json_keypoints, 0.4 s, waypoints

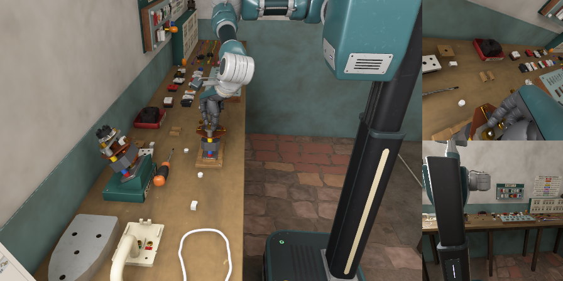R 432 85 934, 0 0 -100, 58 -81 0, 11, tips 15 28 124, 15 65 125, 7 44 70, -9 40 62, -21 40 56. Base. Camera 347 924 1375, 8 -86 -51, -100 -10 0
{"arm": {"points": [431.6, 84.4, 1053.7, 422.8, 97.4, 933.7, 440.6, 72.4, 933.6], "thumb": [15.0, 28.4, 124.0], "index": [15.5, 64.6, 125.2], "middle": [6.7, 43.7, 70.2], "ring": [-9.4, 40.2, 62.0], "little": [-21.4, 39.5, 56.2]}, "base": [0.0, 0.0, 0.000]}

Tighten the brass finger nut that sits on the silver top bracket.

{"arm": {"points": [431.0, 83.1, 1054.3, 416.3, 84.8, 934.3, 446.7, 82.8, 934.4], "thumb": [14.8, 28.0, 123.4], "index": [15.2, 64.9, 125.8], "middle": [6.6, 43.0, 73.0], "ring": [-9.4, 40.1, 65.0], "little": [-21.3, 39.5, 58.2]}}
